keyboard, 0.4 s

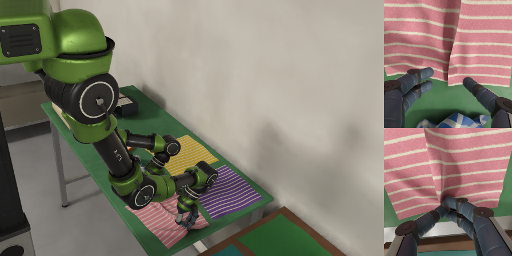R 67 1030 966, 3 100 1, 80 -3 60, 0, tips 0 -7 145, 12 3 147, -12 3 146. L -78 1034 1138, 0 100 0, -80 0 -60, 45, tips 0 32 145, 12 -31 146, -12 -31 147. Base. Camera 1071, 4 52 85, 100 -9 0

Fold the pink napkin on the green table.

L> f11 s1
